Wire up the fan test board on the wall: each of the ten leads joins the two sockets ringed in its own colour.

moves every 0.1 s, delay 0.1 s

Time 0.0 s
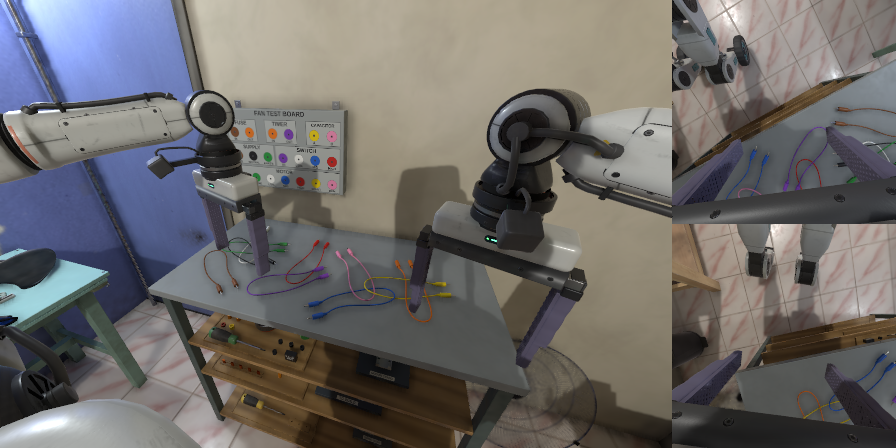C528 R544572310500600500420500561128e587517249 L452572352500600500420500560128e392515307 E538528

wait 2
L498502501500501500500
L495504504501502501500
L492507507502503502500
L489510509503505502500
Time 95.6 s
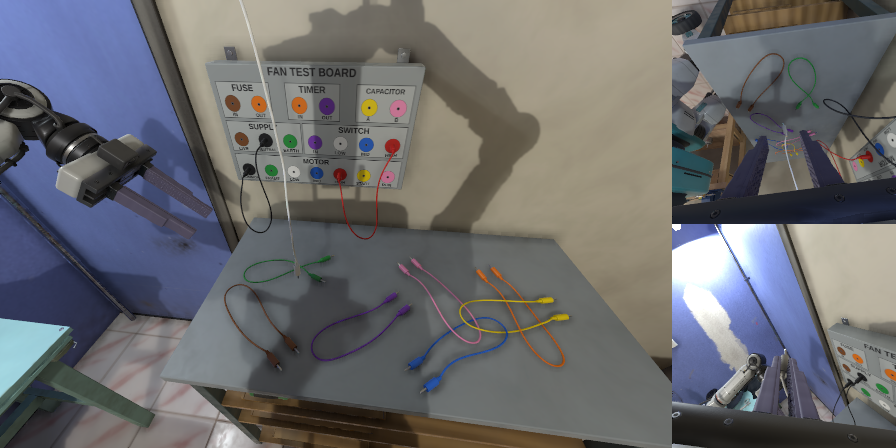C540 R468482345414531540550554568010e582501291 L438570338571571495508500600049e377545271 E500540

R500478500
R500489500
hold
R500500501
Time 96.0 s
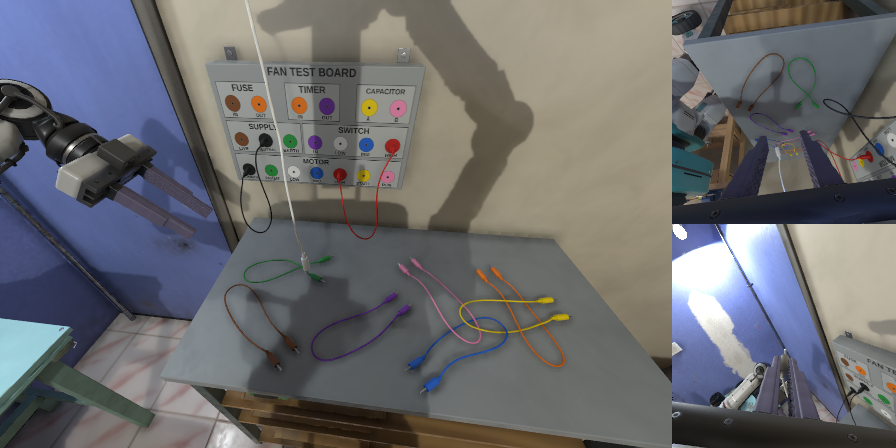C540 R468474344414530540550554568010e580498290 L438570338571571495508500600049e377545271 E500540

hold
hold
hold
hold
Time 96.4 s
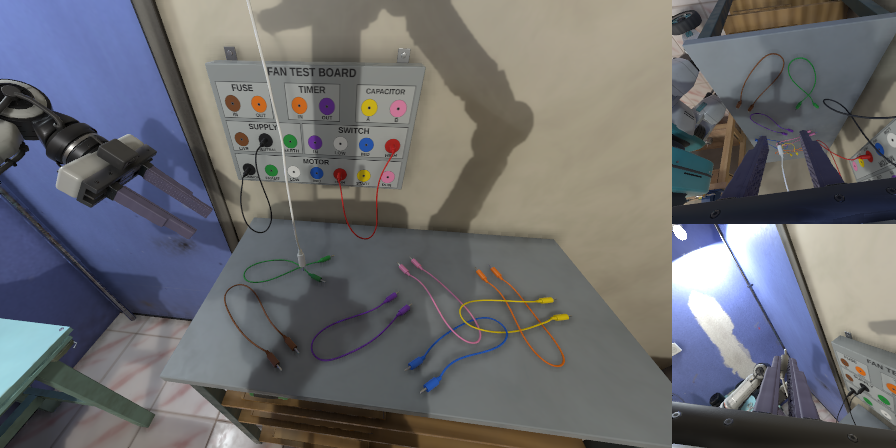C540 R468474345414530540550554568010e580498290 L438570338571571495508500600049e377545271 E500540

hold
hold
hold
hold
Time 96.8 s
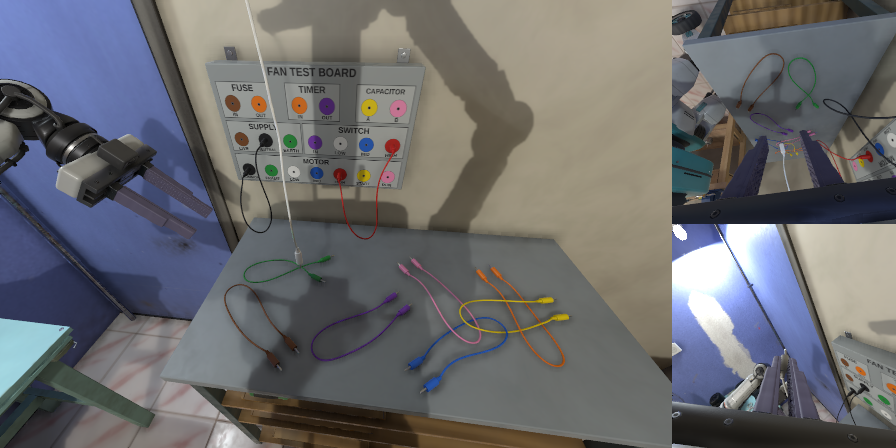C540 R467474345414530540550554568010e580498290 L438570338571571495508500600049e377545271 E500540

hold
hold
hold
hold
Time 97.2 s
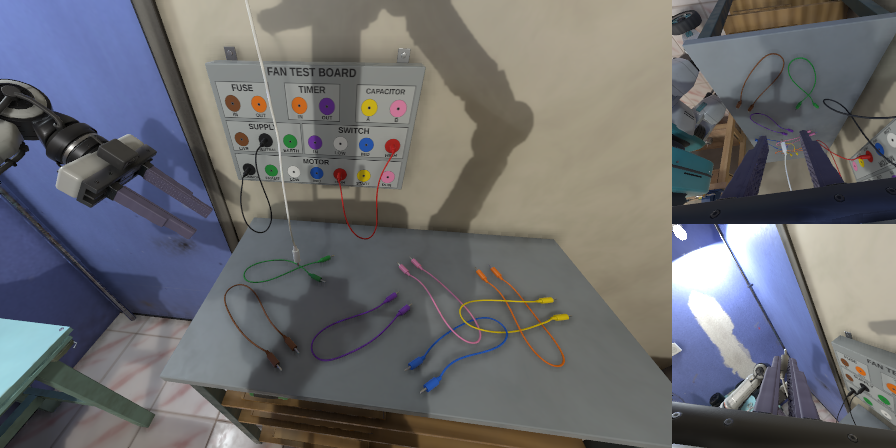C540 R467474345414530540550554568010e580498290 L438570338571571495508500600049e377545271 E500540

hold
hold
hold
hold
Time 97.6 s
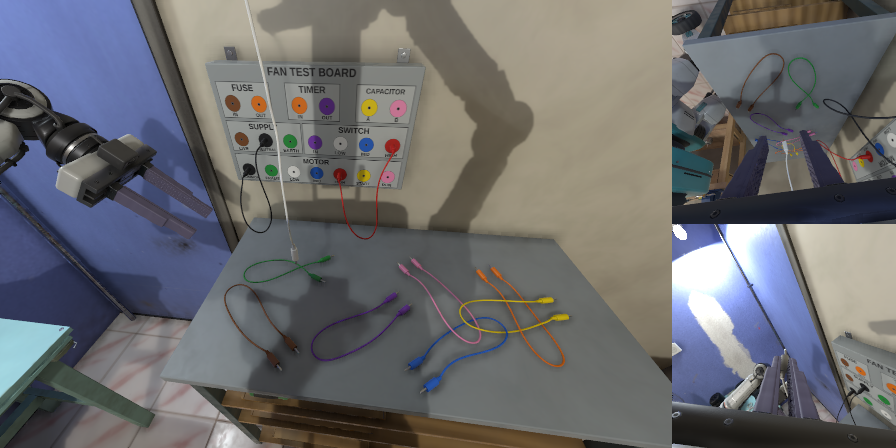C540 R467474345414530540550554568010e580498290 L438570338571571495508500600049e377545271 E500540

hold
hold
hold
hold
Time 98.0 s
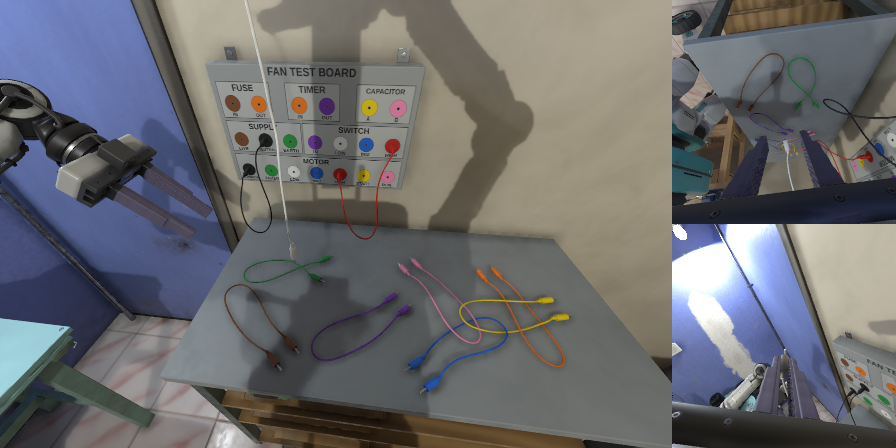C540 R467474345414530540550554568010e580498290 L438570338571571495508500600049e377545271 E500540

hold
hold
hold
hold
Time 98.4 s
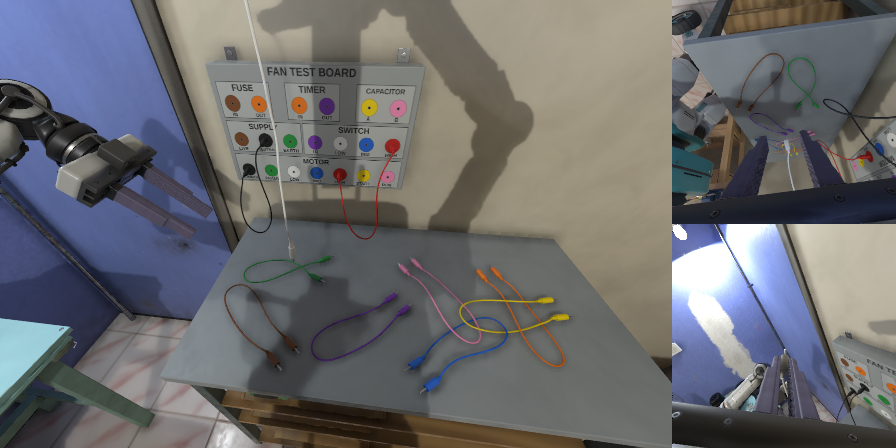C540 R467474345414530540550554568010e580498290 L438570338571571495508500600049e377545271 E500540

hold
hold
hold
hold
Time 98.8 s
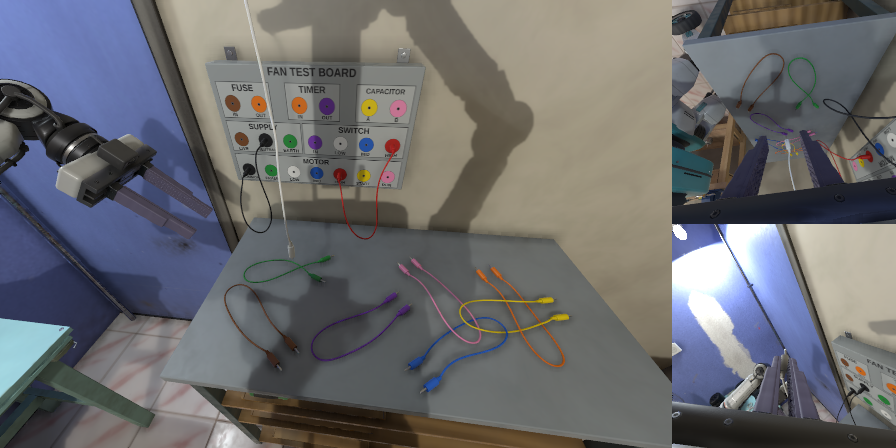C540 R467474345414530540550554568010e580498290 L438570338571571495508500600049e377545271 E500540

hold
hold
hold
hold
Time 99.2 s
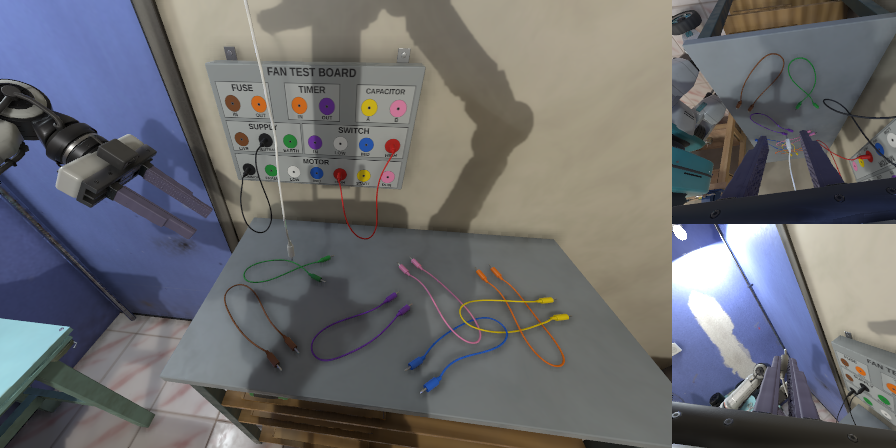C540 R467474345414530540550554568010e580498290 L438570338571571495508500600049e377545271 E500540

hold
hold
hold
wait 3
L509502500499500500500
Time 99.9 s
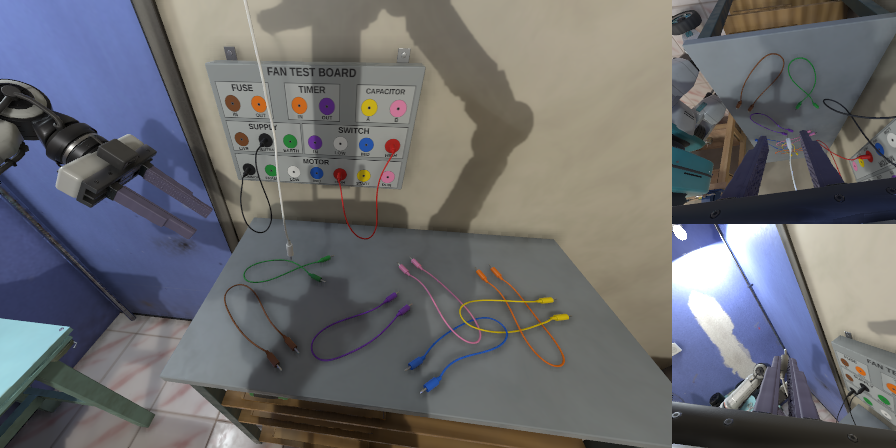C540 R467474345414530540550554568010e580498290 L438570338571571495508500600049e377545271 E500540

L520505499
L533510498497500501500
L543513497496500501500
L548513497496500500500
